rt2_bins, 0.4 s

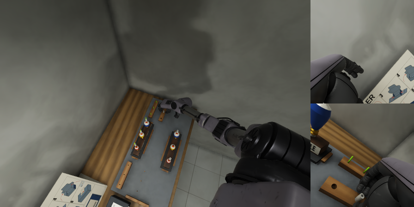R 422 -474 47, 9 2 -100, 98 16 9, 21, tips 15 29 124, 22 64 125, 5 65 126, -11 40 66, -27 38 60. L 450 340 395, 0 0 -100, -100 0 0, 96, tips 15 12 123, 26 -105 124, 5 -106 125, -16 -106 122, -40 -102 103. Base. Head -54 60. Camera 199 -54 987, 29 -40 -87, -81 -58 0

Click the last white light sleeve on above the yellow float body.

0 128 128 128 128 128 128 234 128 133 128 128 123 128 128 123 128 128 128 128 128 128 128 128 128 128 128 128 128 0 128 128 128 128 128 128 128 128 128 128 128 128 128 128 128 128 128 128 128 128
